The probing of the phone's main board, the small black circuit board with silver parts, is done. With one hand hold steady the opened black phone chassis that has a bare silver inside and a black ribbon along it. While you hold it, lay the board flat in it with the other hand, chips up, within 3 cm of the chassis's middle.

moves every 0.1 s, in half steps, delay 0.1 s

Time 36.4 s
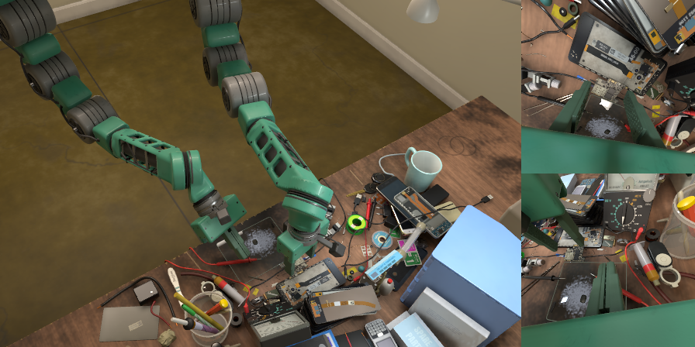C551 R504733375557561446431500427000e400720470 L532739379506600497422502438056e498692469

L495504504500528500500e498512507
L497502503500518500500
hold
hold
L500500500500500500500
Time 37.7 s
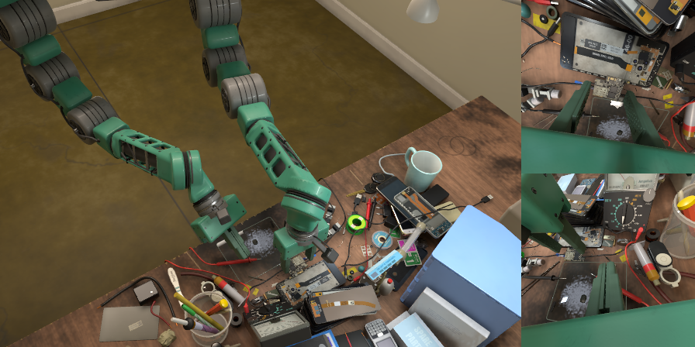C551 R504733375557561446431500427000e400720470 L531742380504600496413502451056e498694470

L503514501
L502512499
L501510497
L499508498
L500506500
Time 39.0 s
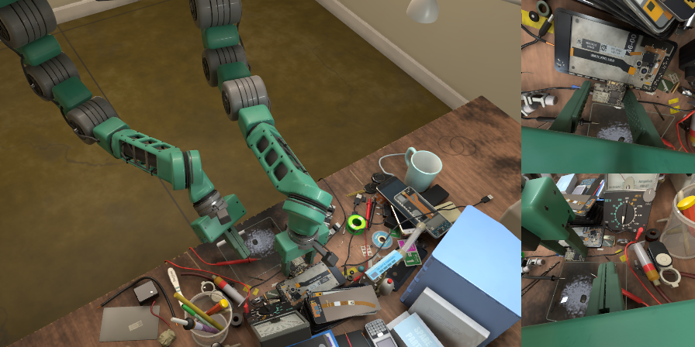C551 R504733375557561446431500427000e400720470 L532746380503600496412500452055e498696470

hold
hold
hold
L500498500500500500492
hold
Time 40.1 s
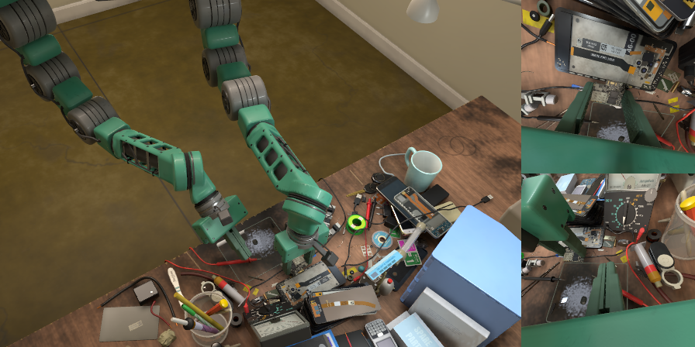C551 R506733375557562446431500427000e401720470 L532745380503600496412500452048e498696470

R556510478 L523464482503500503500
R561514474 L533460474506498504500
R557518471 L540464469506498504500
R549518472 L540470469506498504500
R537518475 L532480477506500504500
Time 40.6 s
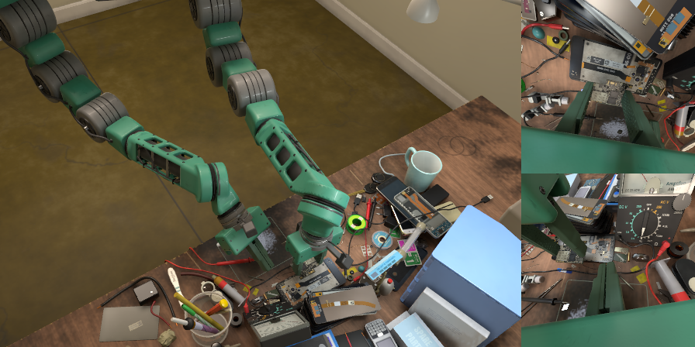C551 R519736369557562446431500427000e411711464 L538737375501600500413500451048e503684463

R527518476 L519484484
R517514483 L510492492
R511510489
hold
R502502499
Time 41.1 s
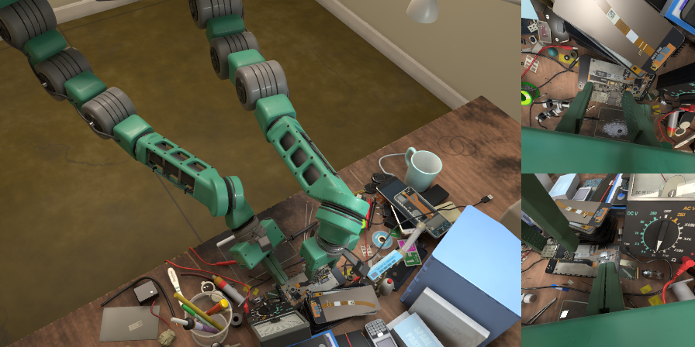C551 R526740364557561446431500427000e417702459 L542734371499600502413500451048e507674457

Re500498500 Le501528497
hold
hold
hold
R502504499
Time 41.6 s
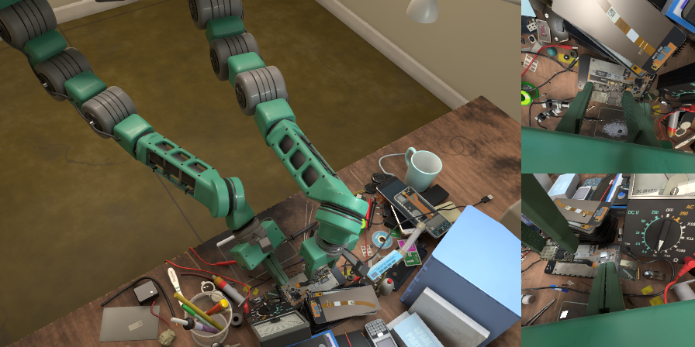C551 R526740364557561446431500427000e417701459 L542734371499600502413500451048e507678457

R504510500
R505516502
R505516502
R500514500
R498512501
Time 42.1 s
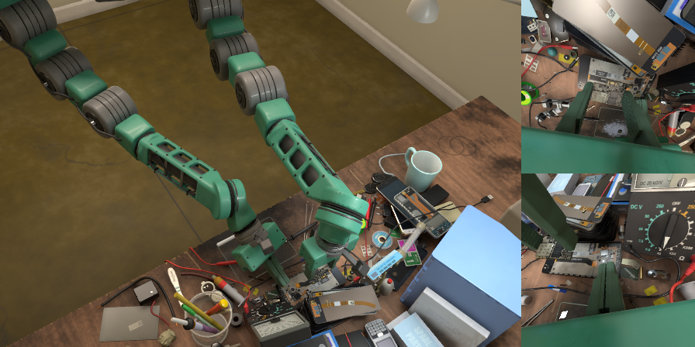C551 R527743364557561446431500427000e417701459 L542734371499600502413500451048e507678457

R498510501
R496514501
hold
hold
hold
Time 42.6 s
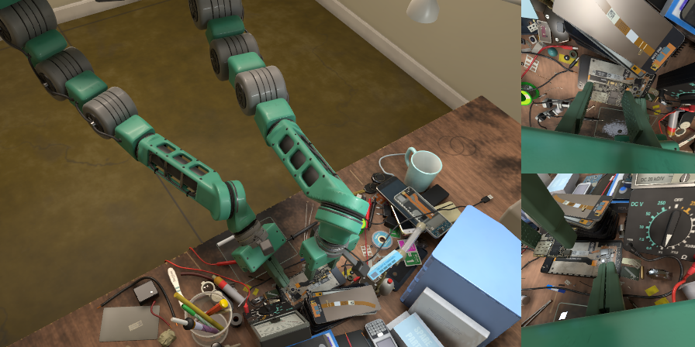C551 R527743364558561446432500427000e417702459 L543734371499600502413500451048e507678457

hold
R496516501 L500504500
L501510502
L501520502
L501526502
L501532502
L501534502
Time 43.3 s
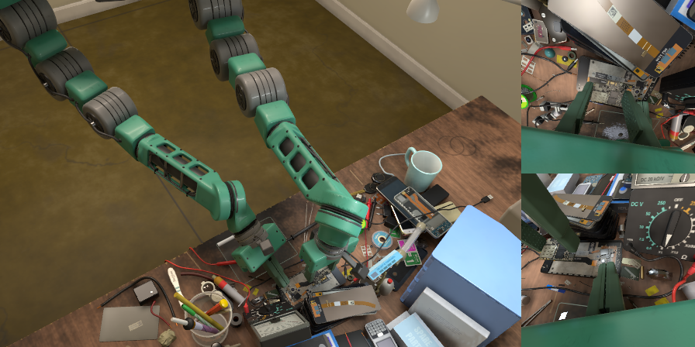C551 R527743364558561445432500427000e417702459 L543737371499600502413500451048e507680457

L501532502
L499526503
L501518502
L500512500
L500506500
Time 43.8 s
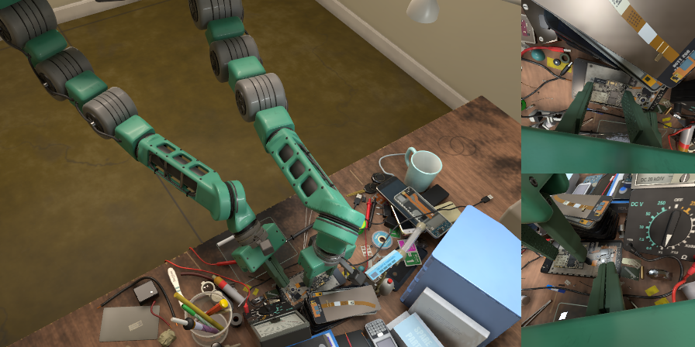C551 R527743364558560445432500427000e417702459 L543744372499600502413500451048e507684458

L498504501
hold
L498502501500500500510
L500500500500500500505
hold
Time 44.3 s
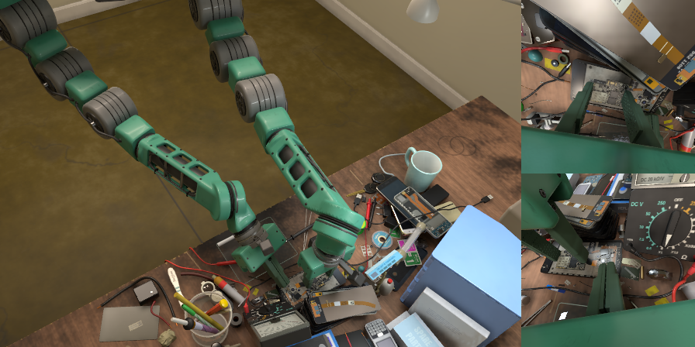C551 R527743364558561445432500427000e417702459 L543745372499600502413500451048e507684458

hold
hold
hold
hold
L498496501
L498490501
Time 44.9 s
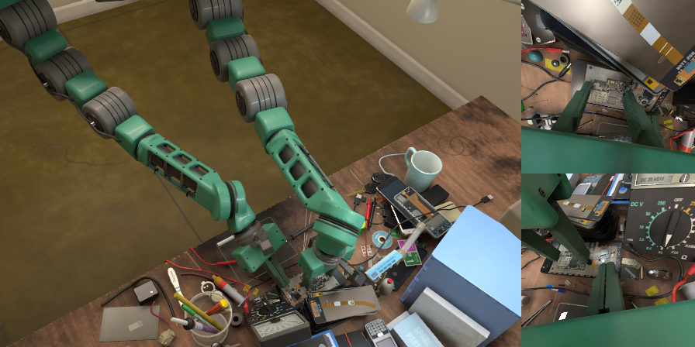C551 R527743364558560445432500427000e417702459 L543745372499600502413500451053e507684458

L498476501
L498468501
L500474500
hold
hold
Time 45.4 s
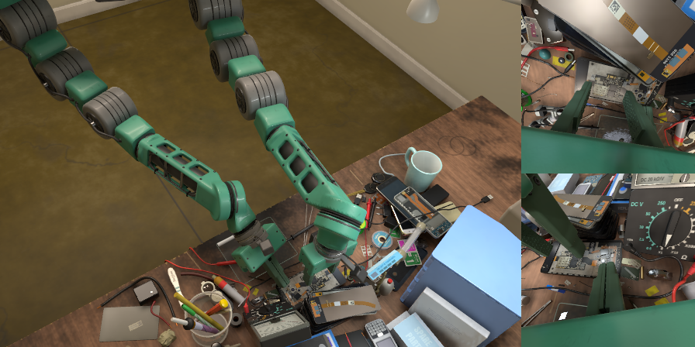C551 R527743364558561445432500427000e417702459 L543739371499600502413500451053e507682457

hold
hold
R497512503 L497498503500500500503
R495506504 L497496508500500500503
R493494505 L494490513502500499503
R491482506 L490486519503500501503
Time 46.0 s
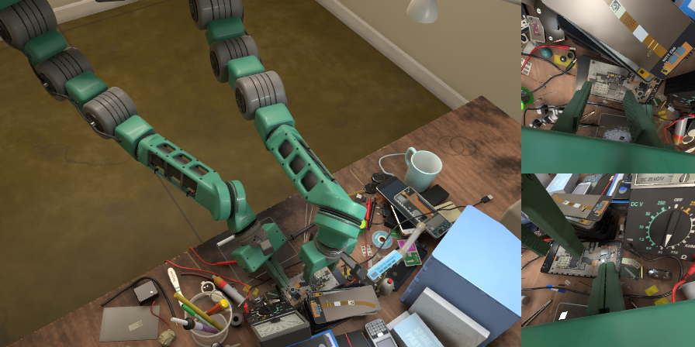C551 R527743364558561446431500427000e417702459 L543739372499600502413500451053e507682458

R486466508 L489480526
R477458513500500500540 L492476533500500500519
R461458526 L497470546
R444458537 L500470556
R428458546 L506466564
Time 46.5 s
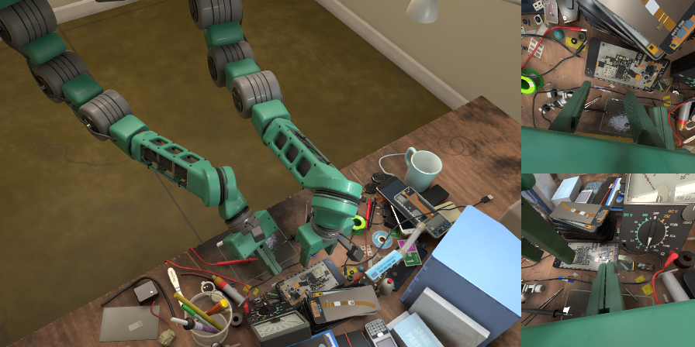C551 R520735368557561446432500427000e413707462 L541732381499600502413500451057e505687464

R420458549 L508464570
R424462547 L509466565
R434468541 L507474557
R453476527 L505480541
R470484516 L506486526
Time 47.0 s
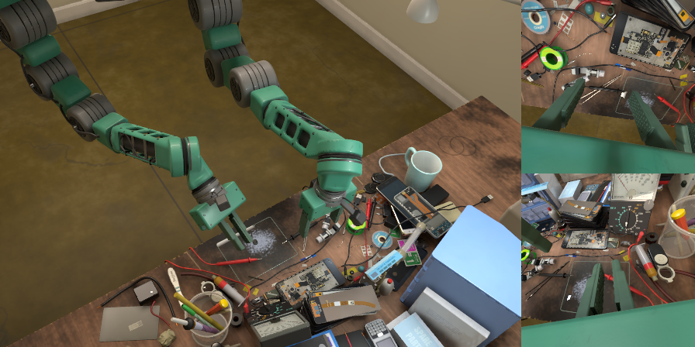C551 R501725380558561446432500427024e399720472 L543724397499600502413500451075e503689477

R486492508 L503492512
hold
hold
hold
hold
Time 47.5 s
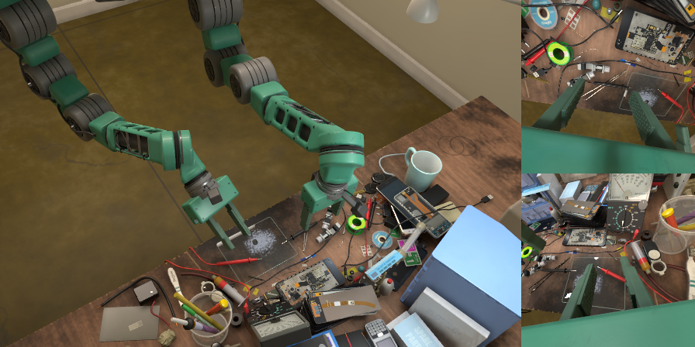C551 R499723381557561446432500427040e397721473 L543723399499600503413500451075e503688478

hold
hold
hold
hold
hold
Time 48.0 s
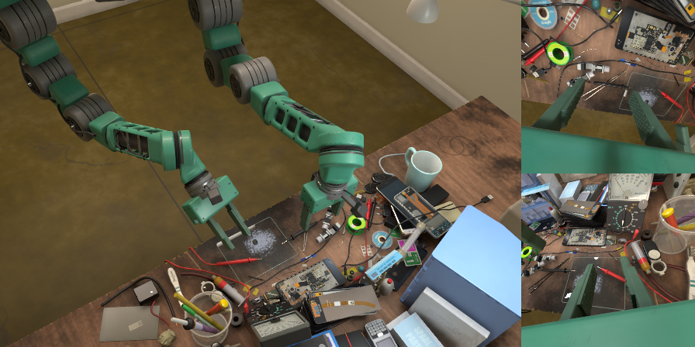C551 R500724381557561446432500427040e397721473 L543723399499600503413500451075e503688478

done
